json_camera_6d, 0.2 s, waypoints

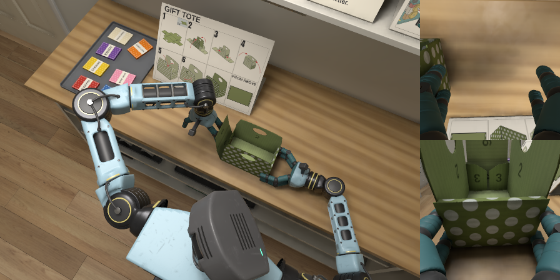R 211 85 1172, -87 -35 34, 47 -80 38, 105, tips 19 -58 131, 19 63 130, -19 62 131, -19 -56 132. L -23 -40 1159, -2 42 91, -90 -41 17, 111, tips 19 64 131, 19 -62 132, -19 -63 132, -19 62 132. Base. Camera 1929, 1 -42 -91
{"right": {"position": [0.211, 0.085, 1.172], "rotation": [-0.141, -0.490, -0.860, 0.465, -0.800, 0.380], "gripper": 0.105, "thumb": [0.019, -0.058, 0.131], "index": [0.019, 0.063, 0.130], "middle": [-0.019, 0.062, 0.131], "ring": [-0.019, -0.056, 0.132]}, "left": {"position": [-0.023, -0.040, 1.159], "rotation": [-0.443, 0.811, -0.382, -0.896, -0.410, 0.169], "gripper": 0.111, "thumb": [0.019, 0.064, 0.131], "index": [0.019, -0.062, 0.132], "middle": [-0.019, -0.063, 0.132], "ring": [-0.019, 0.062, 0.132]}, "base": [0.000, 0.000, 0.000]}

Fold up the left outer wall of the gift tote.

{"right": {"position": [0.211, 0.084, 1.172], "rotation": [-0.141, -0.490, -0.860, 0.465, -0.800, 0.380], "gripper": 0.090, "thumb": [0.018, -0.024, 0.133], "index": [0.019, 0.007, 0.129], "middle": [-0.019, 0.006, 0.128], "ring": [-0.019, -0.002, 0.125]}, "left": {"position": [0.008, -0.025, 1.155], "rotation": [-0.444, 0.810, -0.382, -0.896, -0.408, 0.176], "gripper": 0.111, "thumb": [0.019, 0.065, 0.131], "index": [0.019, -0.066, 0.131], "middle": [-0.019, -0.074, 0.127], "ring": [-0.019, 0.066, 0.131]}, "base": [0.000, 0.000, 0.000]}
